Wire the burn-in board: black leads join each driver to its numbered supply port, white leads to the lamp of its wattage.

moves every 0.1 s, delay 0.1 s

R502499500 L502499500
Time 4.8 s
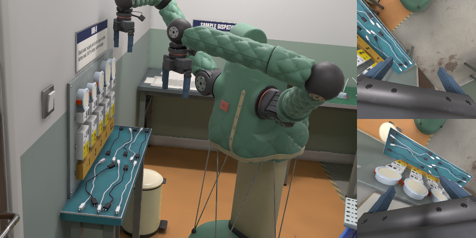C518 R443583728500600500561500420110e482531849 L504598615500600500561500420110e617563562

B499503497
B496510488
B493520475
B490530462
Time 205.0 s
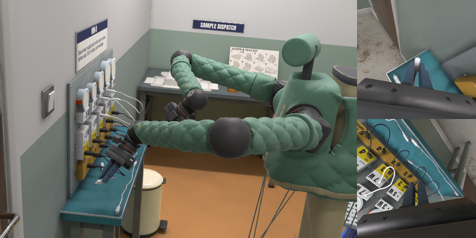C518 R489656660430571504555558440008e515601784 L448673588446571454435500576012e545596517

R499530470470530502500 L537446513500513500500e529487482
R497527476470530502500 L534444517500513500500e526487486
R494522481471529502500 L528444520500513500500e521487490
R490518487474524502500 L523444525500513500500e515485495
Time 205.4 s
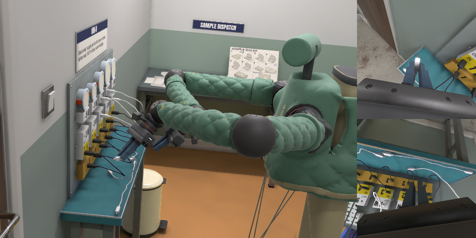C518 R488668648430571505520526405008e509624770 L462652593439571465450500587012e559590508

R484514491480519501500 L519442529500514500500e510483500
R480509496487513501500 L514444532499514500500e504481504
R480504499493507501500 L510448534500514500500e499481508
R483501501 L504454538500514500500e492481513
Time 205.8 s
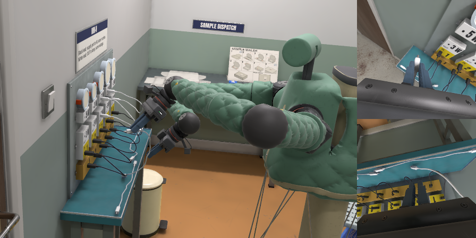C518 R481674644430571505495501400008e509639767 L469629605433571477468500595012e565582507

R488499501 L496463542500513500500e485482517
R494499501 L487474546500513500500e477484523
L480483549500513500500e471486527
L477489549500512500500e469489529
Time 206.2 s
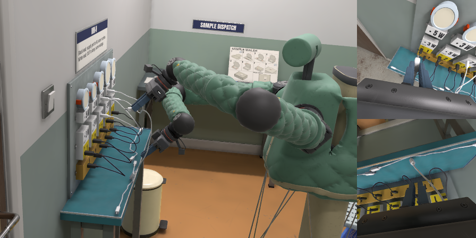C518 R477674644429571504494500400008e509640767 L466616622430571490486500599012e561574513

R503498500 L476490548500511500500e468491530
L479486543500510500500e473493526
L484480534501509501500e481492522
R503498501 L491471524501506501500
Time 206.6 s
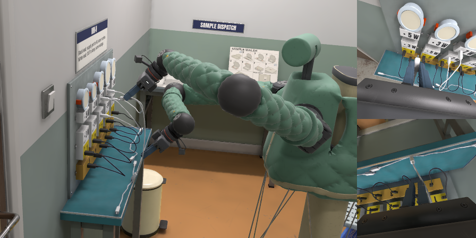C518 R477674644429571504494500400008e509639767 L457612640430571500501501600012e550568525

L497463514500504501500
R504495501 L501458507
R504491501 L504457502
R505486500 L504459501e503488506
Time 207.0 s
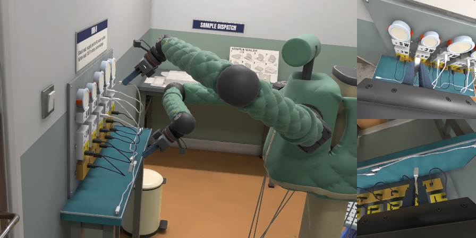C518 R478673644429571504494500400008e509639767 L455597645429571504506500600012e549563530

R505482500 L504465501e502489506
R505483501 L503474501e500493505
R504487501 L503483501e498497504
R503492500 L502490501
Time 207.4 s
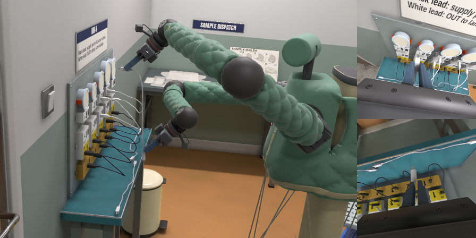C518 R480668644429571504494500400008e508637766 L456585645429571504506500600012e551558531

R502495500
hold
hold
hold
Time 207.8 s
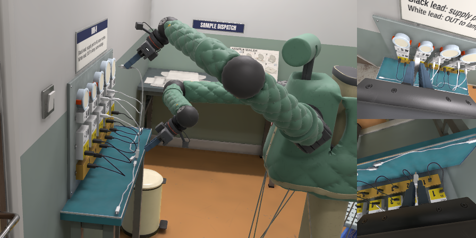C518 R480666644429571504494500400008e508636766 L456584645429571504506500600012e552557531

hold
hold
L501499502
hold
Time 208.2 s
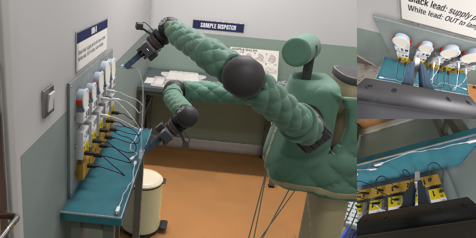C518 R480666644429571504494500400008e508636766 L456584645429571504506500600012e552557531

hold
hold
L502498501
hold
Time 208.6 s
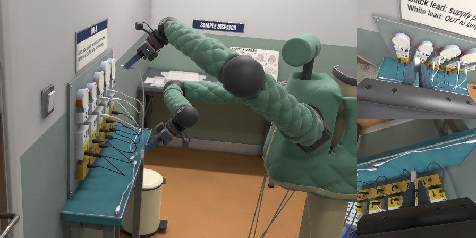C518 R480666644429571504494500400008e508636766 L456584645429571504506500600012e551557531

hold
hold
hold
hold
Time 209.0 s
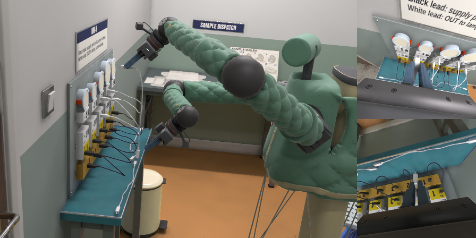C518 R480666644429571504494500400008e508636766 L456584645429571504506500600012e552557531

hold
hold
hold
hold
